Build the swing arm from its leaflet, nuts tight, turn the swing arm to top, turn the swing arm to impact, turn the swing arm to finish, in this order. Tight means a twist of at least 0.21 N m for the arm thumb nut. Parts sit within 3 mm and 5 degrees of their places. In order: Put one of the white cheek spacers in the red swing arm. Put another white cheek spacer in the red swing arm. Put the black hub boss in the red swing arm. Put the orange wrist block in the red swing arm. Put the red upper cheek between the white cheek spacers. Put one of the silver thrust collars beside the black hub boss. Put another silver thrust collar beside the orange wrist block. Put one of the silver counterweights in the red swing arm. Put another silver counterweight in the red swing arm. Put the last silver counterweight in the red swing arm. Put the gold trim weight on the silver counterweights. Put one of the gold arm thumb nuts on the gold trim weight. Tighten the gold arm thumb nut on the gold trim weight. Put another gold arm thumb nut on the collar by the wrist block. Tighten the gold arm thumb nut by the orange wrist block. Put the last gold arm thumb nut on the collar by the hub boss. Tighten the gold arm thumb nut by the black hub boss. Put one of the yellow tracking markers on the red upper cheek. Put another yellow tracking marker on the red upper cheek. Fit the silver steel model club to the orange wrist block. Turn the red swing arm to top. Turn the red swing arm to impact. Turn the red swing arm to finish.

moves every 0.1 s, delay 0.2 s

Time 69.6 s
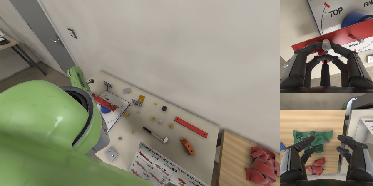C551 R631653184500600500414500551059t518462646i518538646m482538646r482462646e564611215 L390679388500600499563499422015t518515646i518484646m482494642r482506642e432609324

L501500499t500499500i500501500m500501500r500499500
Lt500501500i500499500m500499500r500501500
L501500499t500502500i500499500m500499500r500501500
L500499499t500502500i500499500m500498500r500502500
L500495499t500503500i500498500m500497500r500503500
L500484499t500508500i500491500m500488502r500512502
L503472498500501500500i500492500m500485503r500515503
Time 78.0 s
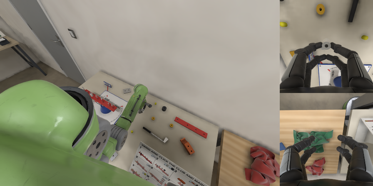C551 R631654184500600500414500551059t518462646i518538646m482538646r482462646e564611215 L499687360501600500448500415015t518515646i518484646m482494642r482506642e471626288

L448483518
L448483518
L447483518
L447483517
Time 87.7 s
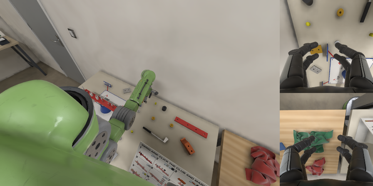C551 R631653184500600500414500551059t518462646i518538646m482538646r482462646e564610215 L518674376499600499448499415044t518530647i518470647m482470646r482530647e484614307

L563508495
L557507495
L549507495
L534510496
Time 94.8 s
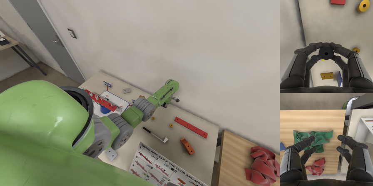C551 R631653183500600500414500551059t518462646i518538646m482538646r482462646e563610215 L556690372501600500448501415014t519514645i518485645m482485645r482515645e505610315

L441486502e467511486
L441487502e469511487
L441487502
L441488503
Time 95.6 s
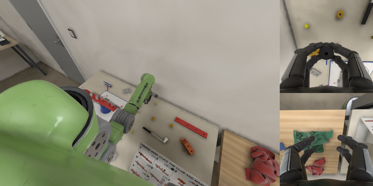C551 R631653184500600500414500551059t518462646i518538646m482538646r482462646e564610215 L512678373501600500448501415014t519514645i518485645m482485645r482515645e480618303

L441488502
L442488502
L442487502
L442487501
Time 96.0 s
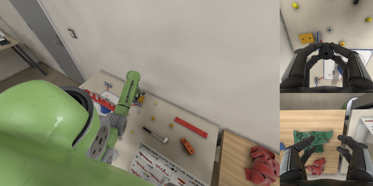C551 R631653184500600500414500551059t518462646i518538646m482538646r482462646e564610215 L489673374501600500448501415014t519514645i518485645m482485645r482515645e472618299

L441487501
Re500499500 L442487502e485499506
L442486502
L442487502
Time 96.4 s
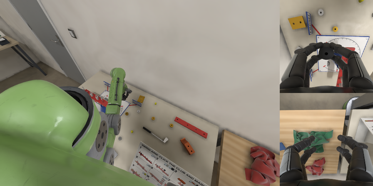C551 R631653184500600500414500551059t518462646i518538646m482538646r482462646e564610215 L462667375501600500448501415014t519514645i518485645m482485645r482515645e464616299

L442486502
L443487502
L444487501
L449489501i501519492m501519492r501480491
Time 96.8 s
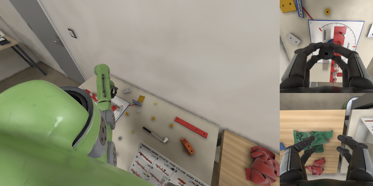C551 R631653184500600500414500551059t518462646i518538646m482538646r482462646e564610215 L439662376501600500448501415014t519514645i518485645m482485645r482515645e456613304

L457492501i501519492m501519492r501480491
L471499500i501519492m501519492r501480491
L484505499i501519492m501519492r501480491
L494505499i501519492m501519492r501480491
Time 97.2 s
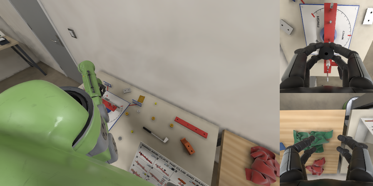C551 R631653184500600500414500551059t518462646i518538646m482538646r482462646e564610215 L421658377501600500448501415014t519514645i518485645m482485645r482515645e450611308

Li501519492m501519492r501480491
L500499499500500501500i501519492m501519492r501480491
Li501519492m501519492r501480491
Li501519492m501519492r501480491
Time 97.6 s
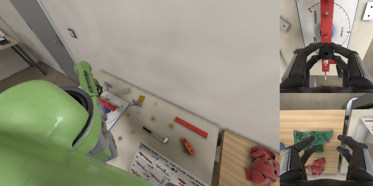C551 R631653184500600500414500551059t518462646i518538646m482538646r482462646e564610215 L417660377501600500448500415014t519514645i518485645m482485645r482515645e449611308

Li502519492m502519492r502480491
Li502519492m502519492r502480491
Li502519492m502519492r502480491
Li502519492m502519492r502480491
Li502519492m502519492r502480491
Li502519492m502519492r502480491
Li502519492m502519492r502480491
Li502519492m502519492r502480491
L501499499i502519492m502519492r502480491
Li502519492m502519492r502480491
Li502519492m502519492r502480491
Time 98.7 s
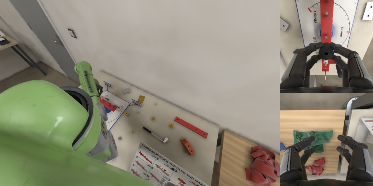C551 R631653184500600500414500551059t518462646i518538646m482538646r482462646e564610215 L417660377500600500448500415014t519514645i518485645m482485645r482515645e449611308

Li502519492m502519492r502480491
Li502519492m502519492r502480491
Li502519492m502519492r502480491
Li502519492m502519492r502480491
Li502519492m502519492r502480491
Li502519492m502519492r502480491
Li502519492m502519492r502480491
Li502519492m502519492r502480491
Li502519492m502519492r502480491
Li502519492m502519492r502480491
L505500496i502519492m502519492r502480491
L511500492i502519492m502519492r502480491
L514502490i502519492m502519492r502480491
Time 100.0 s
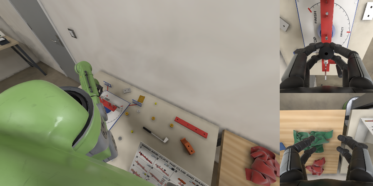C551 R631653184500600500414500551059t518462646i518538646m482538646r482462646e564610215 L417660377500600500448500415014t519514645i518485645m482485645r482515645e449611308

L513503491i502519492m502519492r502480491
L508505494i502519492m502519492r502480491
L503507497i502519492m502519492r502480491
L500506499i502519492m502519492r502480491
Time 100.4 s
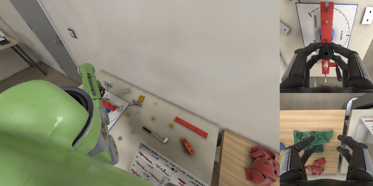C551 R631653184500600500414500551059t518462646i518538646m482538646r482462646e564610215 L422661374500600500448500415014t519514645i518485645m482485645r482515645e452613305

Li502519492m502519492r502480491
Li502519492m502519492r502480491
Li502519492m502519492r502480491
L500499499i502519492m502519492r502480491
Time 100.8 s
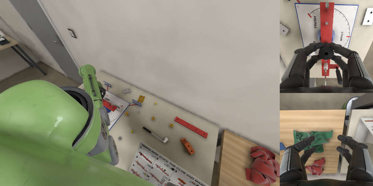C551 R631653184500600500414500551059t518462646i518538646m482538646r482462646e564610215 L423663373500600500448500415014t519514645i518485645m482485645r482515645e452614304

L500501499i502519492m502519492r502480491
L500503499i502519492m502519492r502480491
L499505499i502519492m502519492r502480491
L499505499i502519492m502519492r502480491
L500506499i503519492m503519492r502480491
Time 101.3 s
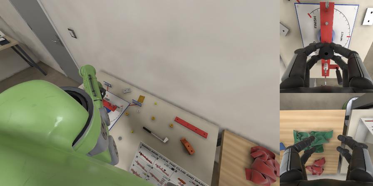C551 R631653184500600500414500551059t518462646i518538646m482538646r482462646e564610215 L423664373500600500448500415014t519514645i518485645m482485645r482515645e452614304

L500505499501500500500i503519492m503519492r503480491
L500505499i503519492m503519492r503480491
L500505499i503519492m503519492r503480491
L500506499i503519492m503519492r503480491
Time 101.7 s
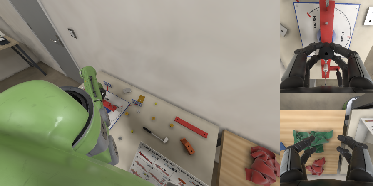C551 R631653184500600500414500551059t518462646i518538646m482538646r482462646e564610215 L423666373500600500448500415014t519514645i518485645m482485645r482515645e452616303

L500505499i503519492m503519492r503480491
L500505499i503519492m503519492r503480491
L500505499i503519492m503519492r503480491
L500506499i503519492m503519492r503480491
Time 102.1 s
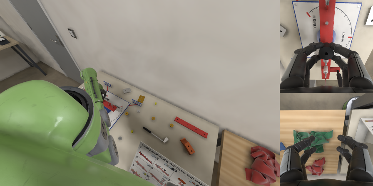C551 R631653184500600500414500551059t518462646i518538646m482538646r482462646e564610215 L423669373500600500448500415014t519514645i518485645m482485645r482515645e452617303

L500505499i503519492m503519492r503480491
L500505499i503519492m503519492r503480491
L500505499i503519492m503519492r503480491
L500506499i503519492m503519492r503480491
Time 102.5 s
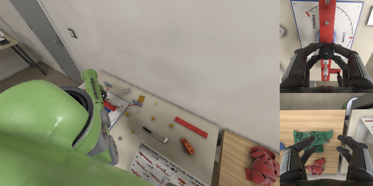C551 R631653184500600500414500551059t518462646i518538646m482538646r482462646e564610215 L423671373500600500448500415014t519514645i518485645m482485645r482515645e453618303

L500505499i503519492m503519492r503480491
L500505499i503519492m503519492r503480491
L500505499i503519492m503519492r503480491
L500506499i503519492m503519492r503480491
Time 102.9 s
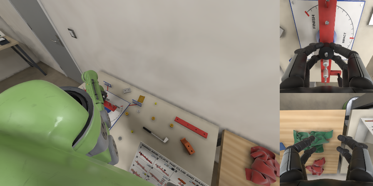C551 R631653184500600500414500551059t518462646i518538646m482538646r482462646e564610215 L423674373500600500448500415014t519514645i518485645m482485645r482515645e453619303

L500505499i503519492m503519492r503480491
L500505499i503519492m503519492r503480491
L500505499i503519492m503519492r503480491
L500505499i503519492m503519492r503480491
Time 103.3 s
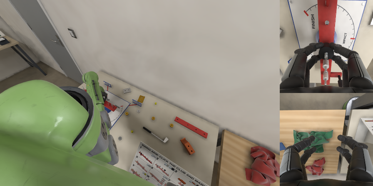C551 R631653184500600500414500551059t518462646i518538646m482538646r482462646e564610215 L423676373500600500448500415014t519514645i518485645m482485645r482515645e453620303

L500505499i503519492m503519492r503480491
L500506499i503519492m503519492r503480491
L500506499t498488495i503519492m503519492r503480491
Li503519492m503519492r503480491e499505501
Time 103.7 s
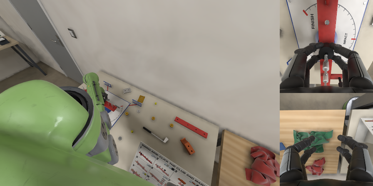C551 R631653184500600500414500551059t518462646i518538646m482538646r482462646e564610215 L423679373500600500448500415014t519514645i518485645m482485645r482515645e453621302

L500501499i503519492m503519492r503480491
Lt499488495i503519492m503519492r503480491
Li503519492m503519492r503480491
Lt499489495i503517493m503517493r503482492
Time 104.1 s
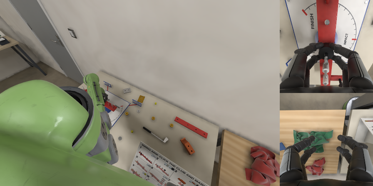C551 R631653184500600500414500551059t518462646i518538646m482538646r482462646e564610215 L422680374500600500448500415014t518514645i518485645m482485645r482515645e453621303

Lt500495498i501508497m501508497r501492497
L500500499t500501500i500500501m500500501r500500501
Li500499500m500499500r500501500
L500500499t500502500i500499500m500499500r500501500
L500499499t500502500i500498499m500498499r500502499
L500498499t500504500i500496500m500496500r500503500
L500488499t500511500i500489500m500489500r500512500
L500473499t500516501i500483501m500482501r500518501
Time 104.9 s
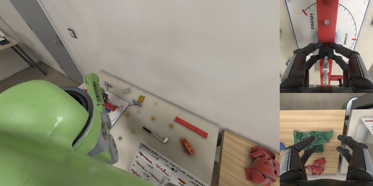C551 R631653184500600500414500551059t518462646i518538646m482538646r482462646e564610215 L423680373500600500448500415021t519518645i518481646m482481646r482518646e453621302

L512464497500501500500t500514501m500486501r500515501
L530464493500503500500
L548474490499504500500r500503500e518494486
L558487489499505500500e520499484
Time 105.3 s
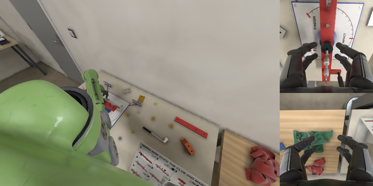C551 R631653184500600500414500551059t518462646i518538646m482538646r482462646e564610215 L428667372500600501446501416053t519535646i518466646m482465647r482535647e455617300

L564497490499506499500e520502484
L565502491499506499500
L565505492499506499500
L564507493500505499500
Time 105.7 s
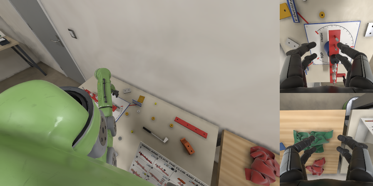C551 R631654184500600500414500551059t518462646i518538646m482538646r482462646e564610216 L453665369499600501440500420055t519535647i518465646m482465647r482536647e463618294

L564509493500505499500
L564510493500506499500
L565510493499506499500
L564510493500506499500
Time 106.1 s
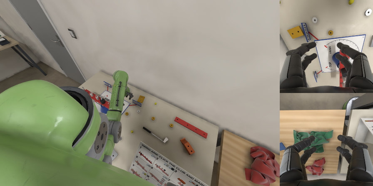C551 R631654184500600500414500551059t518462646i518538646m482538646r482462646e564610215 L479668366499600501434500425055t519535647i518465646m482465647r482536647e469618291

L564511492500506498500
L563511491500506498500
Re500499500 L563511488500505499500e519504508
L563510487500505499500
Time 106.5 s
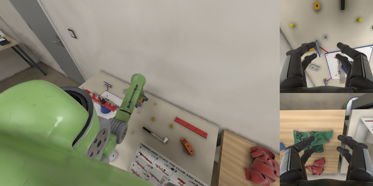C551 R631654184500600500414500551059t518462646i518538646m482538646r482462646e564610215 L505673363499600500428500430055t519535647i518465646m482465647r482536647e475618293

L562511484500506499500
L562510482500506499500
L560511478500506499500
L559510475500506498500
